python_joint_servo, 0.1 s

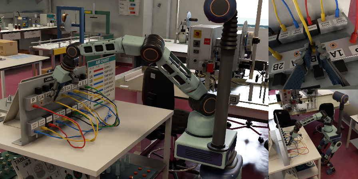R joints -50 42 -45 69 24 50 9, 701 243 206, 50 0 -87, -1 100 -1, 13. Torso joints 318. Base. Camera -334 1477 678, 42 -87 -26, -89 -45 3
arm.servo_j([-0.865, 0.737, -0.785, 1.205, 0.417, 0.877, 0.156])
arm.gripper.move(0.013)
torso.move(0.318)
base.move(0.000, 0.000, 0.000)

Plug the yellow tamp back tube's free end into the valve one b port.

arm.servo_j([-0.862, 0.733, -0.781, 1.207, 0.422, 0.881, 0.154])
arm.gripper.move(0.026)
